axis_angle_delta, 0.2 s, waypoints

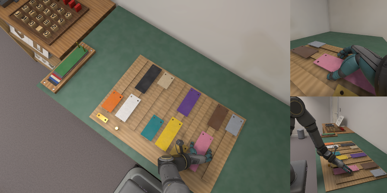R 462 8 873, 73 4 -69, 15 -98 10, 65, tips 12 1 105, 18 78 105, 4 79 105. Base. Camera 246 193 1702, 30 17 -94, 59 -81 4

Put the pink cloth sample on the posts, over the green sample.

position: 0.0 0.0 0.0; gripper: 6.0; thumb: 0.0 0.3 -0.1; index: -0.1 -0.6 0.0; middle: 0.0 -0.6 0.0
base: 0.0 0.0 0.0
